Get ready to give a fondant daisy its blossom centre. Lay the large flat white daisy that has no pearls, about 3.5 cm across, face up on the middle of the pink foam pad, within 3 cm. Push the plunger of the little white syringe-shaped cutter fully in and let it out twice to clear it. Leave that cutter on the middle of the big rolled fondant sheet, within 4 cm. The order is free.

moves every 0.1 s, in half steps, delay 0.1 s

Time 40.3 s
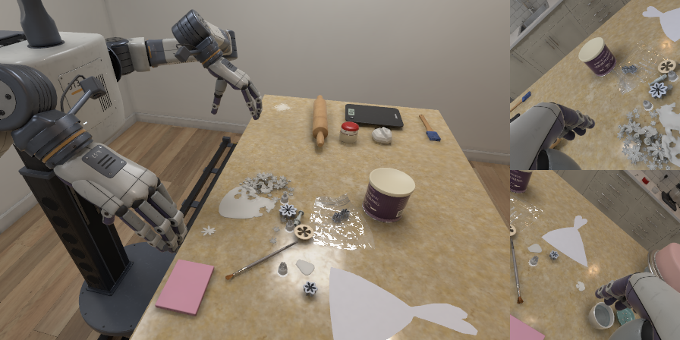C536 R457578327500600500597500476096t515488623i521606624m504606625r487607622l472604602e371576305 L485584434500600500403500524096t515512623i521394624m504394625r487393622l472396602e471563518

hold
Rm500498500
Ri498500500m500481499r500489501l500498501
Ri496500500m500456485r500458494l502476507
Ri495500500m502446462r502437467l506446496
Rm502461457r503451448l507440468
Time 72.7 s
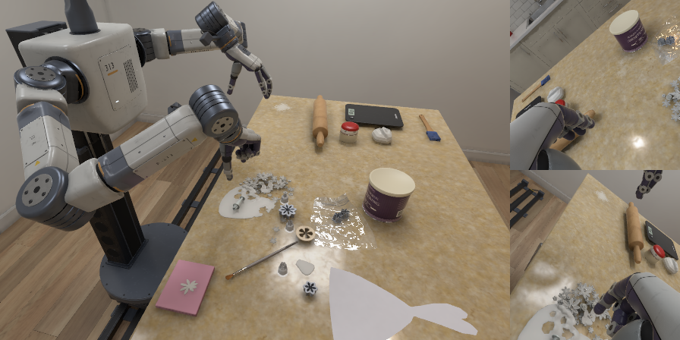C536 R487603399500600500540500592041t515509624i515585625m506544574r490540566l478539559e410587351 L493584468500600500403500523096t515512623i521394624m504394625r487393622l472396602e479563553

hold
hold
hold
hold
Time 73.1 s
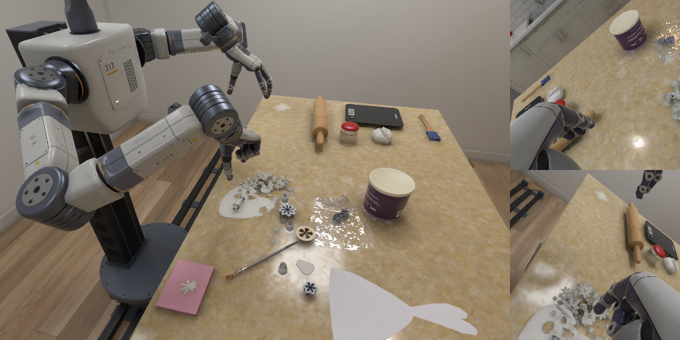C536 R487603399500600500540500592041t515509624i515585625m506544574r490540566l478539559e410587351 L493584468500600500403500523096t515512623i521394624m504394625r487393622l472396602e479563553

done
